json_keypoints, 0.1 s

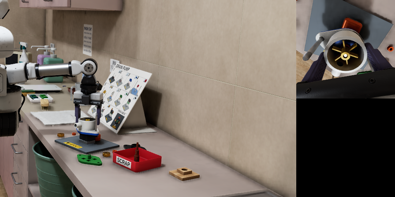R 635 213 1014, 1 0 -100, 77 -63 1, 75. Base. Camera -60 -1390 1434, 51 84 -18, 86 -51 6
{"arm": {"points": [634.4, 213.5, 1133.7, 598.3, 243.6, 1013.4, 672.3, 183.2, 1014.0]}, "base": [0.0, 0.0, 0.000]}

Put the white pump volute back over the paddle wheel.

{"arm": {"points": [634.4, 213.6, 1132.7, 592.6, 248.4, 1012.3, 678.1, 178.5, 1013.1]}}
